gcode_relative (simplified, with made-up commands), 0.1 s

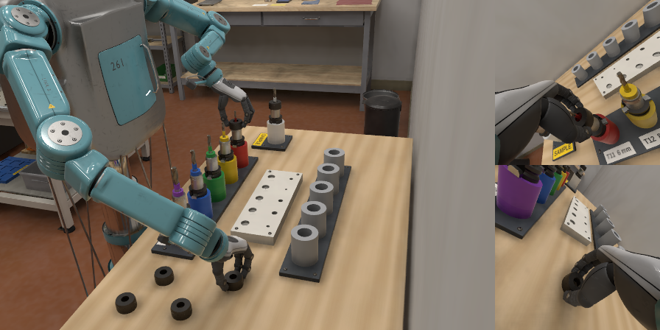R 489 -305 17, 0 0 -100, 34 94 0, 36, tips 15 21 125, 24 72 125, 7 73 125. L 324 205 156, 1 0 -100, -99 -17 -1, 37, tips 15 -20 124, 23 -73 125, 6 -72 125. Base. Camera 805 -1008 702, -31 83 -47, 95 32 -6

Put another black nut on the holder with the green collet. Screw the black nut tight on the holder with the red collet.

T1 G91 G1 X0.4 Y0.2 Z0.3 A0.0 B0.0 C0.0 S19.7
T1 M100 (thumb) 0.5 0.9 -0.6
T2 G91 G1 X0.0 Y0.0 Z0.0 A0.0 B0.1 C-0.2 S21.9
T2 M100 (thumb) 0.7 -2.6 -1.7
T2 M100 (index) -0.4 -1.4 -0.7
T2 M100 (middle) 0.0 -1.4 -0.9
